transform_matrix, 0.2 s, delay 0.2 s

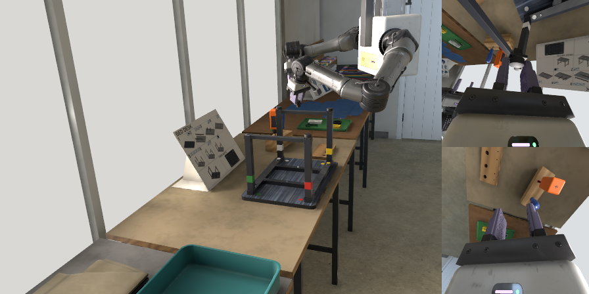R 429 -116 361, 0 24 -97, 100 0 0, 40. L 496 203 344, 7 -43 -90, 90 41 -12, 24. Base. Camera 907 2006 754, -3 -95 -32, -100 6 -8
right matrix: 0.003 1.000 0.004 0.429 0.970 -0.004 0.242 -0.116 0.242 0.003 -0.970 0.361; gripper: 0.040
left matrix: -0.424 0.903 0.073 0.496 0.802 0.412 -0.433 0.203 -0.421 -0.125 -0.898 0.344; gripper: 0.024
base: 0.000 0.000 0.000

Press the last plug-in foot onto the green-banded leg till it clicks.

right matrix: 0.003 1.000 0.002 0.430 0.970 -0.003 0.241 -0.117 0.241 0.001 -0.970 0.362
left matrix: -0.645 0.739 0.194 0.580 0.652 0.665 -0.363 0.287 -0.397 -0.108 -0.911 0.340; gripper: 0.000
